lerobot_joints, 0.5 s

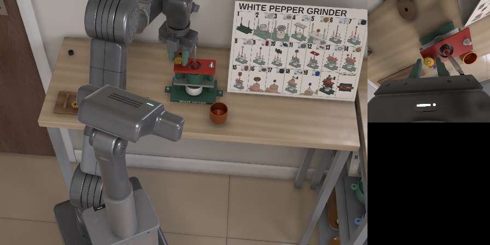R joints 39 36 79 0 65 -167, 421 -376 155, 0 0 -100, -78 -62 0, 37. Torso joints 467. Base. Camera -630 86 1372, 54 -25 -80, -41 -91 1
{"j1.pos": 38.9, "j2.pos": 35.8, "j3.pos": 79.1, "j4.pos": 0.0, "j5.pos": 65.2, "j6.pos": -167.4, "grip.pos": 33, "t1.pos": 467.3, "forward.pos": 0.0, "left.pos": 0.0, "turn_left.pos": 0.0}

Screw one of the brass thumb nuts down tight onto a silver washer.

{"j1.pos": 38.8, "j2.pos": 35.5, "j3.pos": 79.6, "j4.pos": 0.0, "j5.pos": 64.7, "j6.pos": -149.9, "grip.pos": 0, "t1.pos": 467.4, "forward.pos": -0.1, "left.pos": 0.0, "turn_left.pos": 0.0}
